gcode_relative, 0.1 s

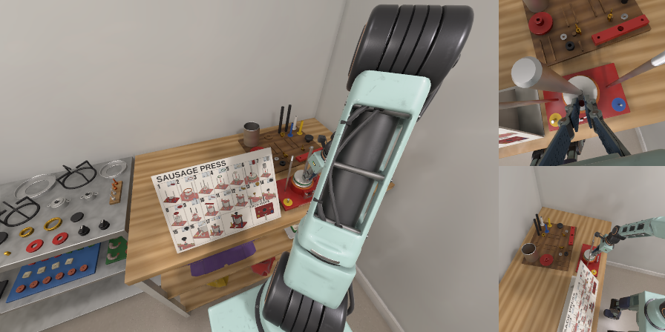R 409 -319 115, 35 0 -94, 0 -100 0, 12. Base. Camera -4 107 708, 67 -25 -70, -36 -93 0

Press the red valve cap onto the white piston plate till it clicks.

G91 G1 X0.0 Y0.0 Z3.0 A0.0 B0.0 C0.0 S6.9
